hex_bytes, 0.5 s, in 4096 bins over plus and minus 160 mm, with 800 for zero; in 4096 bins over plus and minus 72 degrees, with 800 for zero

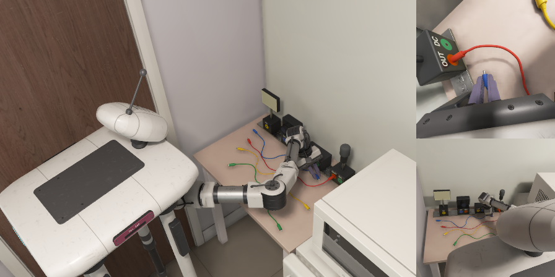R 281 1358 1196, 35 90 -25, -90 26 -35, 10. Base. Camera 1378, -10 67 74, 99 14 0

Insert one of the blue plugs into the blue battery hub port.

7F77FA70A86277C5FAFF4800800800
